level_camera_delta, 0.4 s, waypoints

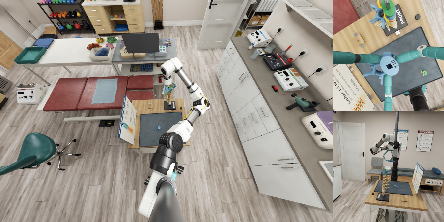R 0 818 650, -1 99 13, 57 11 -81, 28, tips 0 -20 167, 18 10 166, -18 10 167. Base. Head -69 61. Camera 2030, 0 88 47, 100 0 0

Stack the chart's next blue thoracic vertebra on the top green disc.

R537488591485504499485t500507497i491495495m509494495 B500500500
